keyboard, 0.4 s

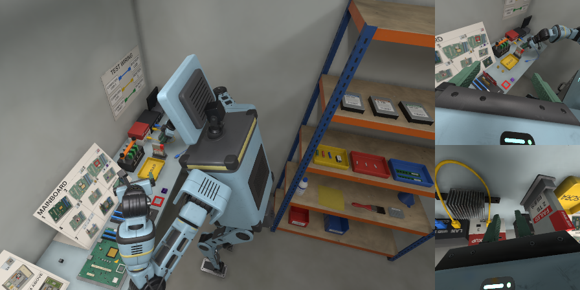R -306 1106 1103, -53 84 -13, 21 -1 -98, 32. L -279 767 548, -29 50 82, 94 -2 35, 110. Base. Camera 1174, 4 72 70, 100 -5 0

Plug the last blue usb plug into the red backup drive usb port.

R> d72 f4 s46 i1 q23 z3
